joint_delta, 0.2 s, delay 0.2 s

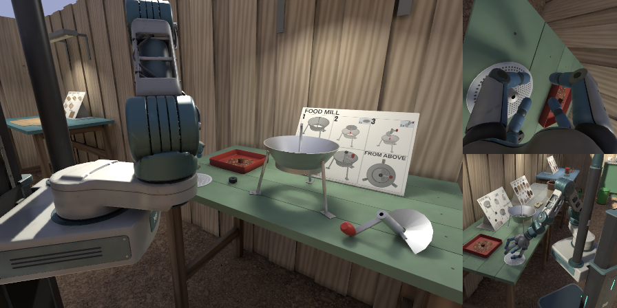R joints 23 -119 33 121 20 -13 71, 274 434 74, 27 64 -72, 85 20 50, 57, tips 0 -38 158, 37 0 158, 0 38 157, -38 0 157. Torso joints 547. Base. Camera 243 -495 373, 20 94 -29, 98 -21 -1

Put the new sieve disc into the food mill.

R532494484549485462488499t500500499i500500500m500500500r499500501 B500500500
